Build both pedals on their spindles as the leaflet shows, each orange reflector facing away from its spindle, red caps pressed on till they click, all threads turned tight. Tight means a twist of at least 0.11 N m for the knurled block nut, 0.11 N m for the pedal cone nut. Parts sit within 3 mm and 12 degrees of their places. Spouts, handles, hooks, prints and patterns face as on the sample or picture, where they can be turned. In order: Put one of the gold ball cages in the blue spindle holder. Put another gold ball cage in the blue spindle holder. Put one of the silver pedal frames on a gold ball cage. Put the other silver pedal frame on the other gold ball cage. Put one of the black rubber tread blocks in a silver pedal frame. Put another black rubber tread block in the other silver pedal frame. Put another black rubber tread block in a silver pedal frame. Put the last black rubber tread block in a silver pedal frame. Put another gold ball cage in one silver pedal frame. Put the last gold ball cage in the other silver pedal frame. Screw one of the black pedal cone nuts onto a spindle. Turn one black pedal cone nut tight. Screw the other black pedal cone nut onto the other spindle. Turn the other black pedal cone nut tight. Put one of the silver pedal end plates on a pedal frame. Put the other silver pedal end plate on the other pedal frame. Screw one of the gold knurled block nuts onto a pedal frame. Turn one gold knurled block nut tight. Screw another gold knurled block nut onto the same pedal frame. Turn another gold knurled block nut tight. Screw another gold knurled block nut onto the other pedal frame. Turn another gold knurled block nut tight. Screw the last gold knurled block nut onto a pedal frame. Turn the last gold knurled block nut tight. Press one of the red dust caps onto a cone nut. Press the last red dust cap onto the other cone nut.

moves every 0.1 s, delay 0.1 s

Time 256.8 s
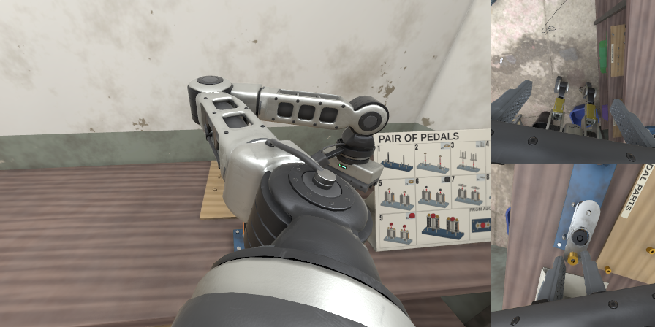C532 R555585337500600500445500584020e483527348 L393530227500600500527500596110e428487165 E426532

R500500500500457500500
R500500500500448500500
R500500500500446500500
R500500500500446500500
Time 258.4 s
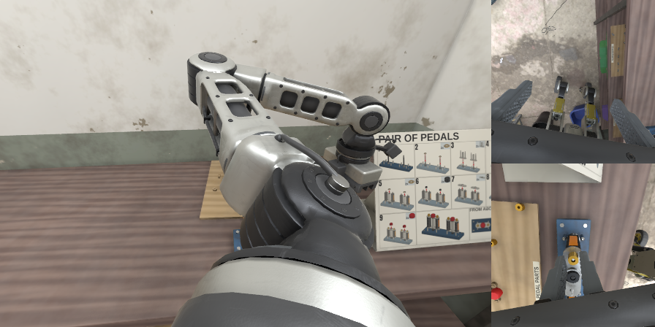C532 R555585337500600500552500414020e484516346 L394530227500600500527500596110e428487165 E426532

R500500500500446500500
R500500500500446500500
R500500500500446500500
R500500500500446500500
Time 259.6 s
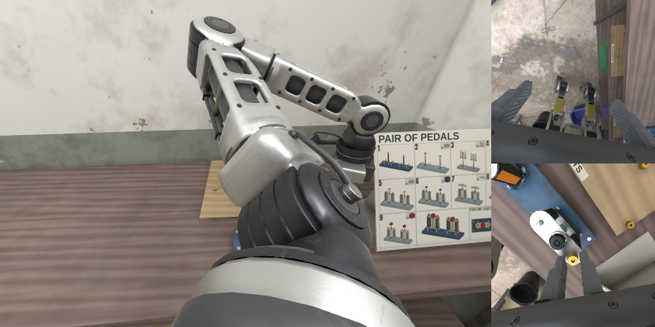C532 R555585337500600500535500594020e487505342 L393530227500600500527500596110e428487165 E426532

R500500500500500500489
hold
hold
hold
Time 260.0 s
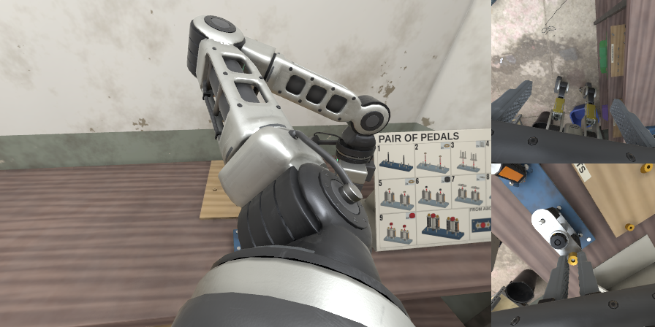C532 R555585337500600500535500594014e487505342 L394530227500600500527500596110e428487165 E426532

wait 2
R500500500500523500500
R500500500500546500500
R500500500500553500500
R500500500500553500500
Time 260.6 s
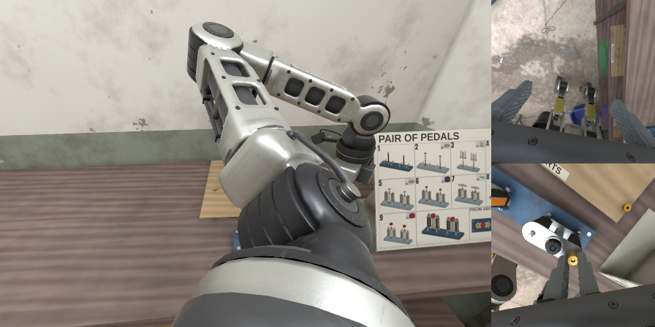C532 R555585337500600500572500570014e487507343 L393530227500600500527500596110e428487165 E426532

R500500500500553500500
R500500500500553500500
R500500500500553500500e497511503
R500500500500553500500
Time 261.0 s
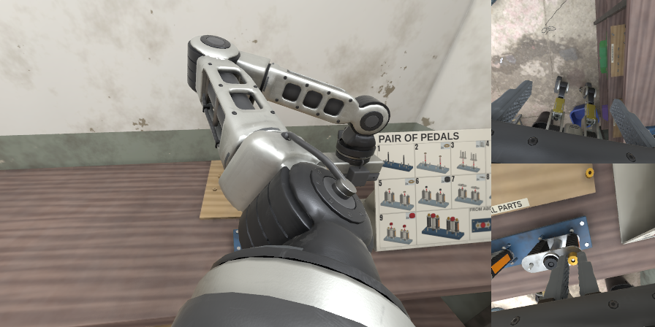C532 R555585337500600500600500496014e486511344 L393530227500600500527500596110e428487165 E426532

R500500500500554500500
R500500500500554500500
R500500500500553500500
R499500501500553500500
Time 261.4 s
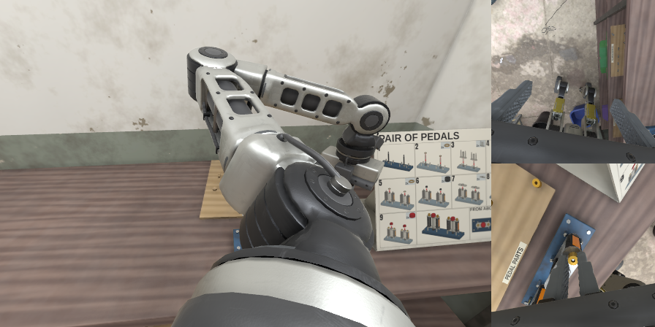C532 R555585337500600500558500418014e484516345 L393529227500600500527500596110e428487165 E426532

R499500501500553500500
R500500500500553500500
R500500500500554500500
R500500500500554500500
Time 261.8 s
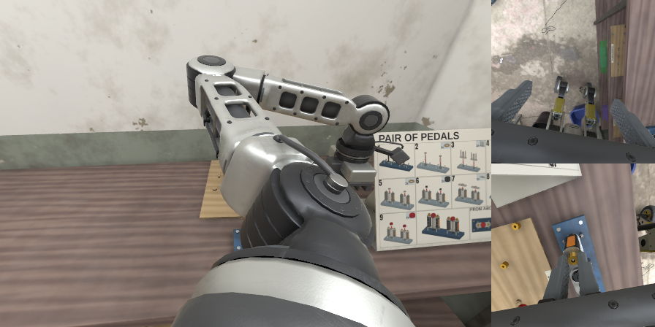C532 R555585337500600500480500402014e484519346 L393529227500600500527500596110e428487165 E426532

R500500500501553500500
R500500500500553500500e499509502
R500500500500553500500
R500500500500553500500
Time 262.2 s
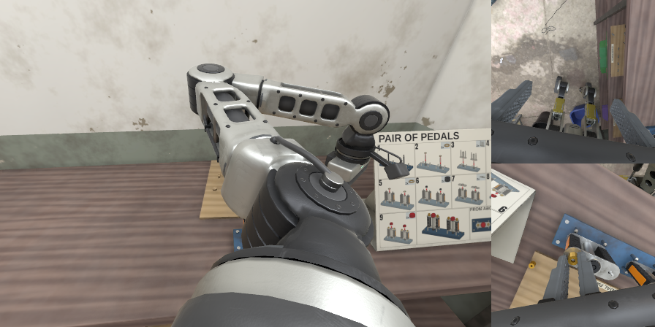C532 R555585337500600500415500447014e484522347 L393529227500600500527500596110e428487165 E426532

R500500500500554500500
R500500501500554500500
R500500501501553500500
R500500501501553500500
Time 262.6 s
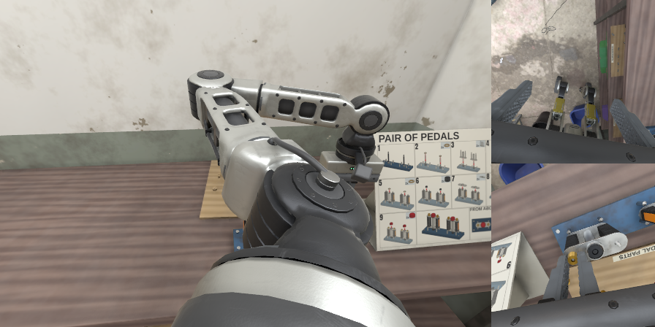C532 R555585337500600500403500525014e483524347 L394529227500600500527500596110e428487165 E426532

R500500500500554500500
R499500500500551500500
R499500500500531501500
R499500500500511501500
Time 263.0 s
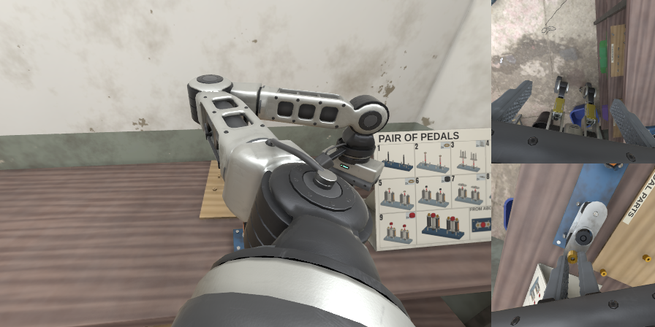C532 R555585337501600500437501578014e483526347 L394529227500600500527500596110e428487165 E426532

hold
hold
R499500501500500500510
R499500501500500500506
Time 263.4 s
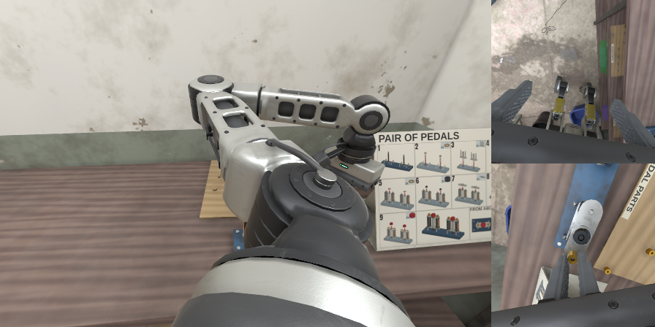C532 R555585337500600500441500581023e483526348 L394529227500600500527500596110e428487165 E426532

hold
hold
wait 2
R495489509501497500500
R490480519501492499500
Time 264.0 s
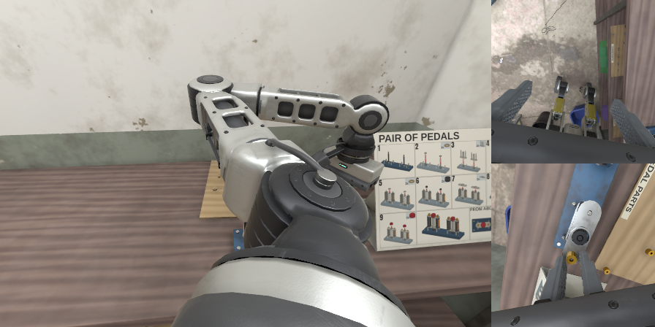C532 R554584337500600500440500580020e483526347 L394529227500600500527500596110e428487165 E426532

R484487531501487498500
R480499541502484498500e479505489
R478506545502482498500e480505489
R477509546503482498503
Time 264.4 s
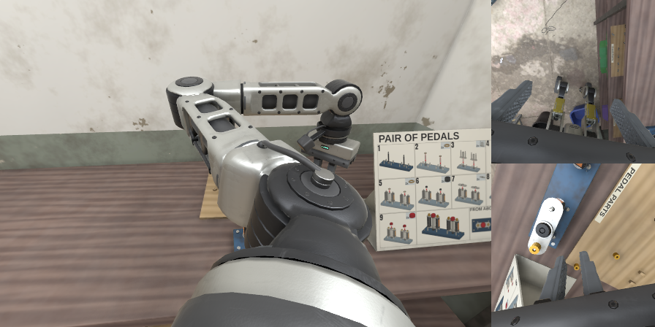C532 R546581355503600503422501563020e473527342 L394529227500600500527500596110e428487165 E426532

R477510546503482499500
R478511545503482499500
R478512545503482499500
R477512545503482499500
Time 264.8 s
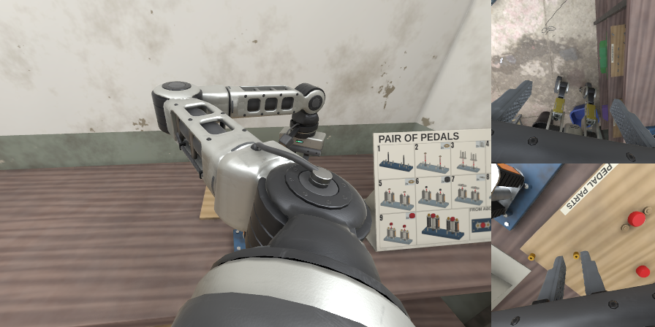C532 R536586375503600507408500539023e469528340 L394530227500600500527500596110e428487165 E426532

R476511546504482499500
R477511546504482499500
R478511545503482499500
R478511545503482500503
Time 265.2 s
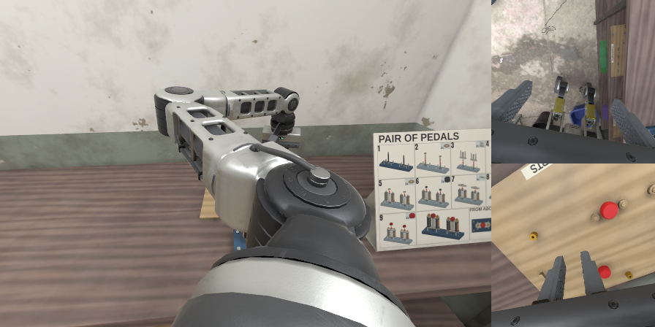C532 R526590393502599512401500516023e469530340 L394530227500600500527500596110e428487165 E426532

R477511545504482500500
R477511545504483500500
R478512544504483501500
R479513542503483501500
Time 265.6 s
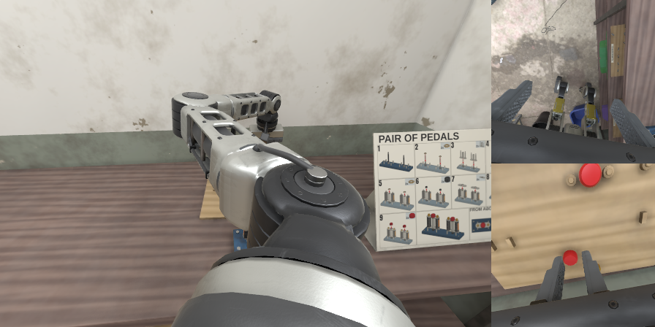C532 R516595413498599517401500489026e475533344 L393530227500600500527500596110e428487165 E426532

R481514539503485500500
R484515535503487501500
R488515527502489501500
R493515518502493501500
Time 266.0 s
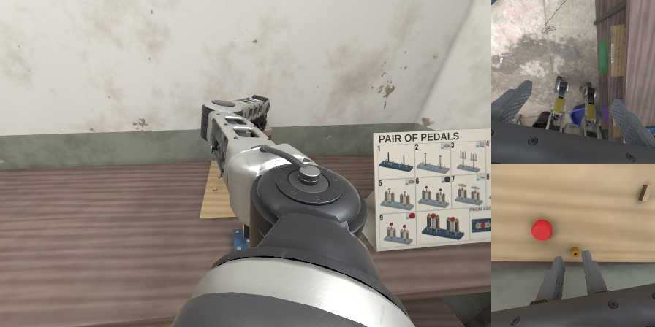C532 R507602429493598519406500467026e487538350 L394530227500600500527500596110e428487165 E426532

R497509509
R500502503501499500500
hold
R501500500
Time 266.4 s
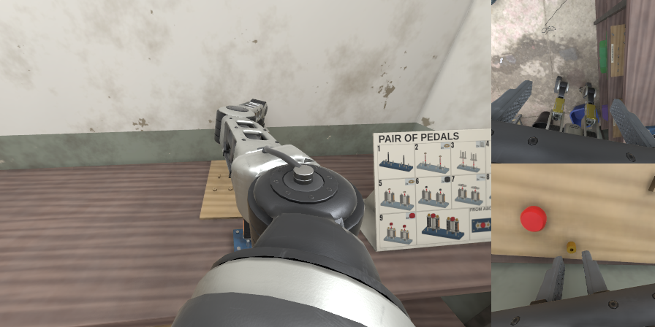C532 R506605432492598520408500462026e494542352 L393530227500600500527500596110e428487165 E426532

R501502500
R501509499
R501516499
R501516500
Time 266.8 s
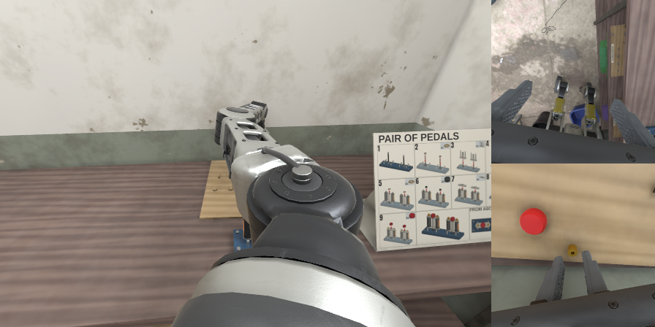C532 R506609432492598520408500462026e494544352 L393530227500600500527500596110e428487165 E426532

R501511500
R501505500
R500501500
hold
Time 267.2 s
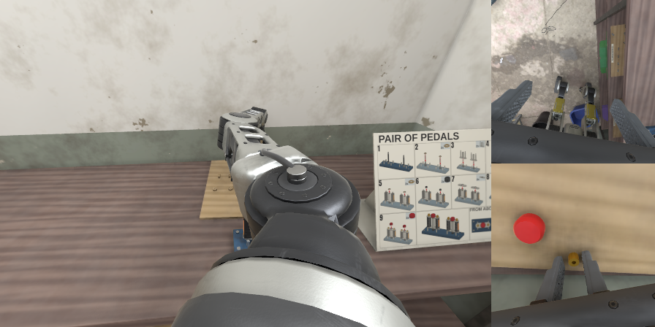C532 R506612432492598520407500462026e495545352 L393530227500600500527500596110e428487165 E426532

R500500500500500500482
hold
hold
hold
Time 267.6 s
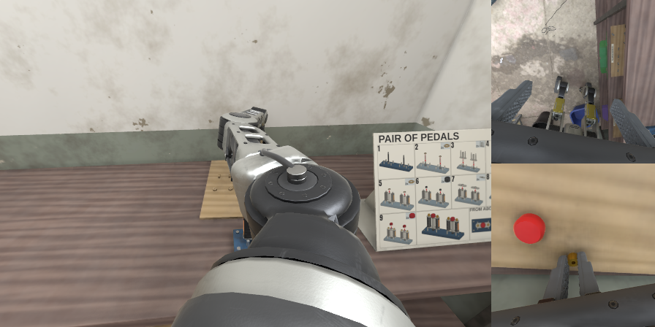C532 R506612432492598520407500462014e495545352 L394530227500600500527500596110e428487165 E426532

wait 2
R501485495500495500500
R503472489500488500500
R504473481500480500500
R506480475500472500500
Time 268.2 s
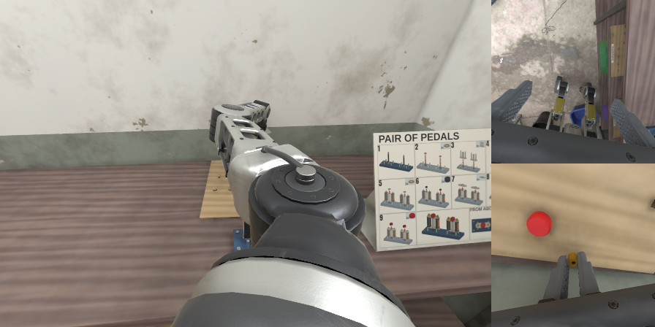C532 R507603427488597519416500446014e489538350 L393530227500600500527500596110e428487165 E426532

R507485472499469500500e486488495
R507488472499468499500
R507489472500468499500
R508490471500468500500
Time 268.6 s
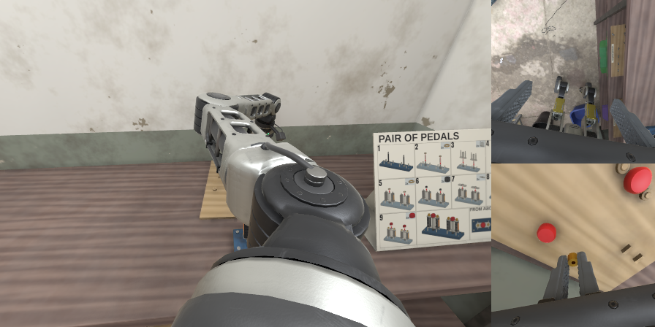C532 R510597415481598511450500414014e483533348 L393530227500600500527500596110e428487165 E426532

R508491471500468500500
R508492472500468500500
R508492472499468500500
R509492472499468500500
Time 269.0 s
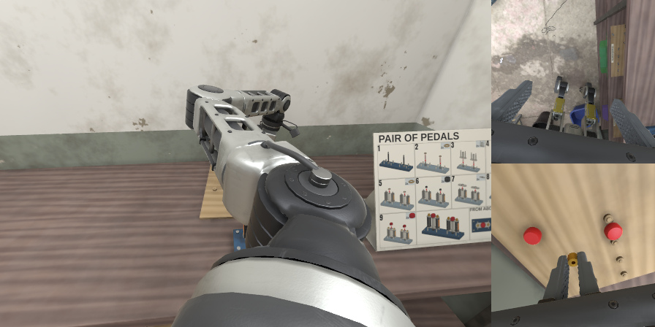C532 R514594404478598503490500401014e481530347 L393530227500600500527500596110e428487165 E426532

R509492471500468500500
R509492471500468500500
R509492471500468500500
R509492472500468499500
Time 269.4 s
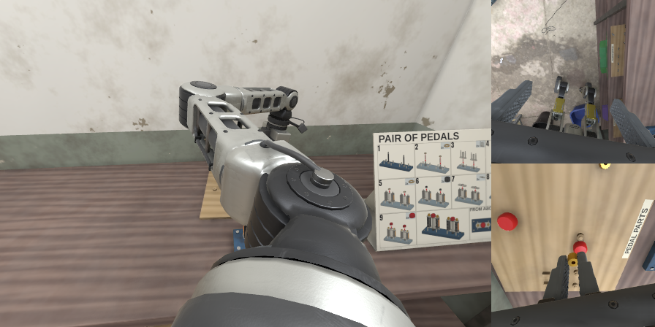C532 R518590391480598492538500407014e478528345 L394530227500600500527500596110e428487165 E426532

R509492472500468499500e490502495
R510492472499468500500
R510492472499468500500
R510492472500468500500
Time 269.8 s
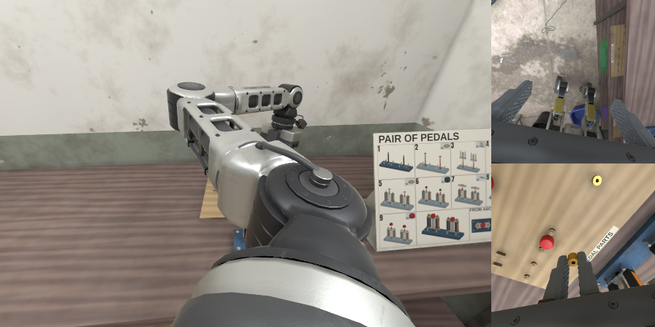C532 R522586379486598483577500436014e474528343 L394530227500600500527500596110e428487165 E426532

R510492473500468500500
R510492473500468500500
R510492473500468500500
R511491473499469500500
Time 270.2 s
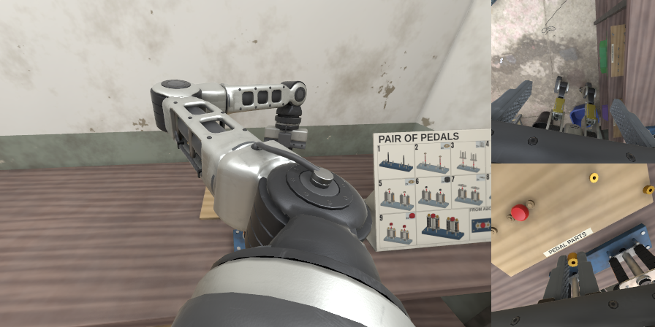C532 R527582365497598479599500485014e468526338 L394530227500600500527500596110e428487165 E426532

R511492473499469500500
R510492474500468500500
R510492474500468500500
R510493474500468500500
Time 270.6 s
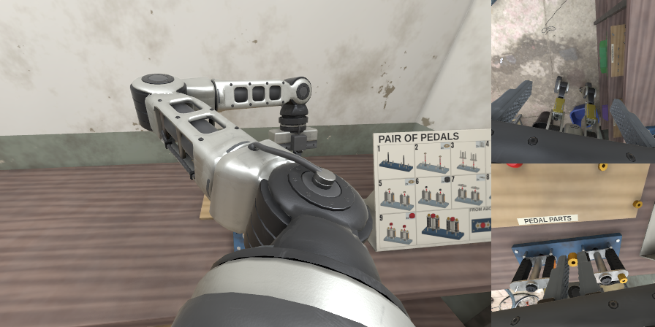C532 R532579353507598480594500533014e463523333 L393530227500600500527500596110e428487165 E426532

R510494474499468500500
R510494474499468499500e492493488
R510496475500469499500e492492488
R509498476500470500500e494489489
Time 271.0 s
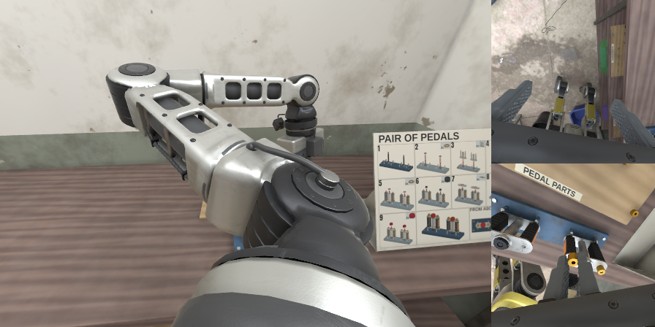C532 R536576341516598485568499573014e459519328 L393530227500600500527500596110e428487165 E426532

R508502481499476500500
R505506487499483500500
R502505494500491500500
hold
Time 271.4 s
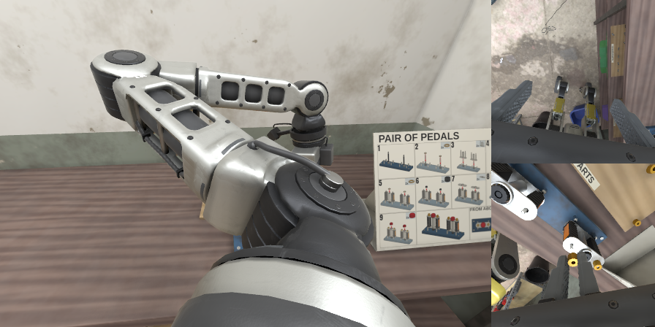C532 R538578335519598490546500589014e458515325 L393530227500600500527500596110e428487165 E426532

R500500500
hold
R500501500
R501508499
R501515499
R501514500
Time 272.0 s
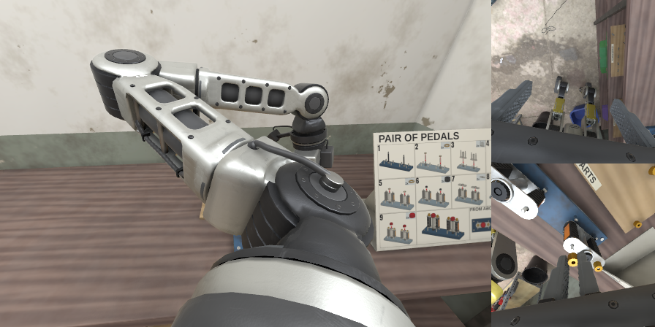C532 R539580335519598490546500589014e458516326 L393530227500600500527500596110e428487165 E426532

R500510500
R500508500
R500507499
hold
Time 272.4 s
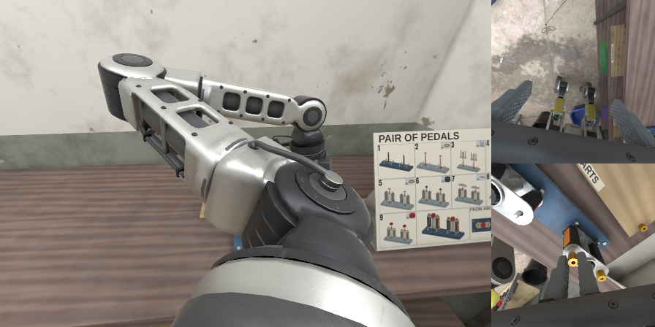C532 R539584335519598490546500589014e459517327 L393530227500600500527500596110e428487165 E426532

hold
hold
R500501500499500500510
R500501500499500500506
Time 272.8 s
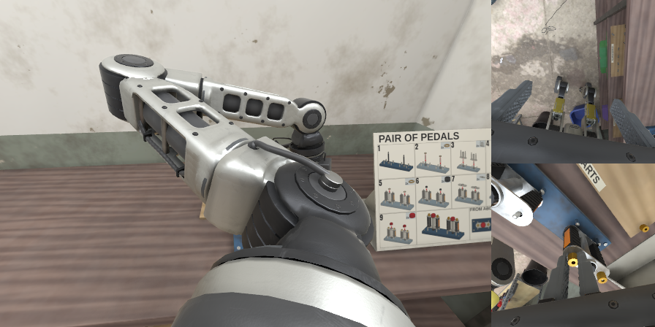C532 R539585335519598490546500589024e459517327 L394530227500600500527500596110e428487165 E426532

R500501500500500500500
hold
R500500500502500503500
R500499501504500508500
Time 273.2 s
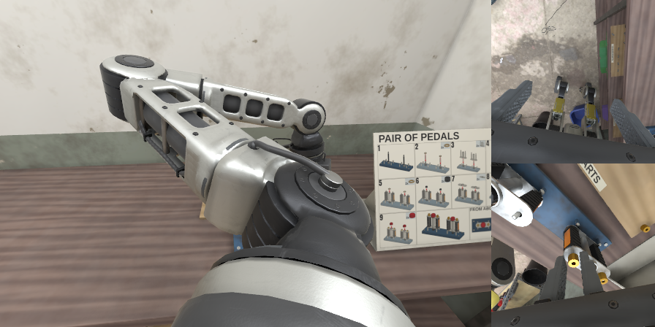C532 R539585335519598490546500589020e459517327 L393530227500600500527500596110e428487165 E426532

R501499500506500512500
R500498500507500513500
R500498500505495509500
R500499500502485504500
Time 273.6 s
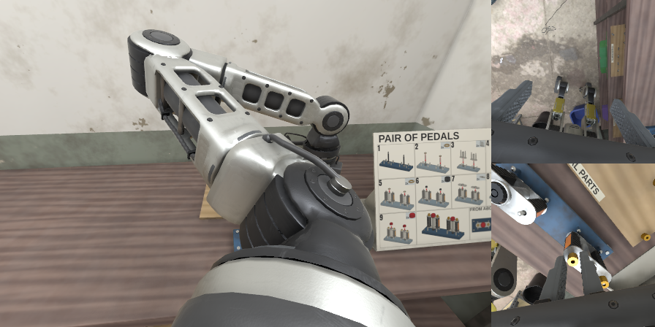C532 R539585335502600499545500589020e468509332 L394529227500600500527500596110e428487165 E426532

R500500500500484501500
R500500500500492500500
hold
hold
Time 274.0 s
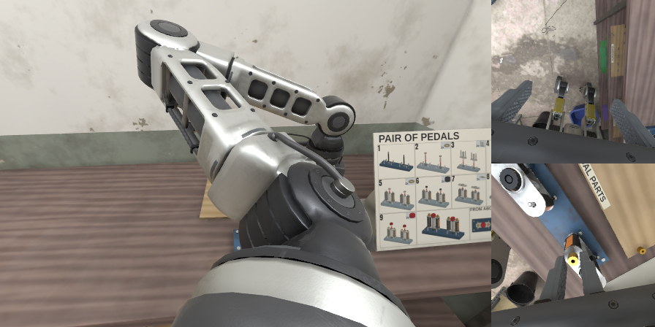C532 R539585335500600500530500595020e470507333 L394530227500600500527500596110e428487165 E426532

R500500500500500500488
hold
hold
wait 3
R500500500500523500500
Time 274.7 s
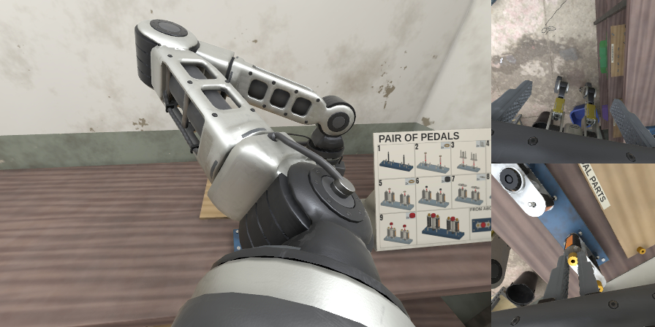C532 R539585335500600500530500595014e470507333 L394530227500600500527500596110e428487165 E426532

R500500500500546500500
R500500500500553500500
R500500500500553500500e496515504
R500500500500554500500
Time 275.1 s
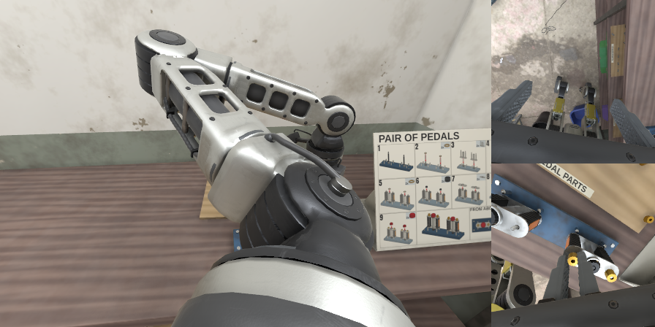C532 R539585335500600500575500566014e469510334 L394530227500600500527500596110e428487165 E426532

R500500500500554500500
R500500500500554500500
R500500500500554500500
R500500500500554500500
